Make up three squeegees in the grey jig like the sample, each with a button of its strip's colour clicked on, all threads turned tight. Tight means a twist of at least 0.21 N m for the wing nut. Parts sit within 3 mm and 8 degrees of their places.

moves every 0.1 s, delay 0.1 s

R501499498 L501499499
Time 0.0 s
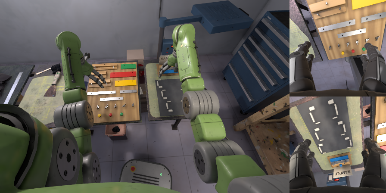C558 R545643378500600500401500517126t518426647i518574647m482574647r482426647e550595302 L427643365500600500599500483126t518574647i518426647m482426647r482574647e446597292

B503501497
B511505489
B523510478
B534514468
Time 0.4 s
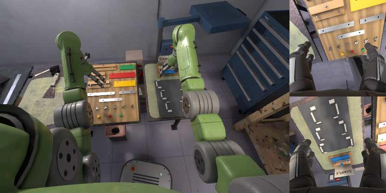C557 R545642379500600500401500517126t518426647i518574647m482574647r482426647e549595304 L427642366500600500599500483126t518574647i518426647m482426647r482574647e446597293

B542517461
B547519456
B548520454
R501499498 B547519455
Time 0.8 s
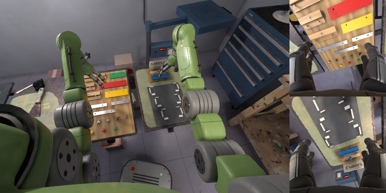C558 R545643378500600499401500517126t518426647i518574647m482574647r482426647e550595300 L427643366500600500599500483126t518574647i518426647m482426647r482574647e446597289

B542517459
B534514466
B525511475
B514506486
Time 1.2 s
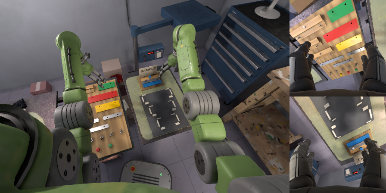C558 R545643377500600499401500517126t518426647i518574647m482574647r482426647e550595300 L427643364500600499599500483126t518574647i518426647m482426647r482574647e446597289

hold
hold
hold
hold
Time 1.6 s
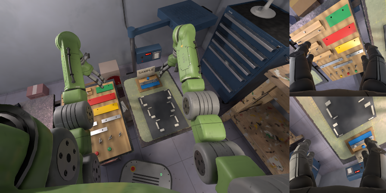C558 R545642378500600500401500517126t518426647i518574647m482574647r482426647e550595302 L427642365500600500599500483126t518574647i518426647m482426647r482574647e446597292

hold
hold
hold
hold
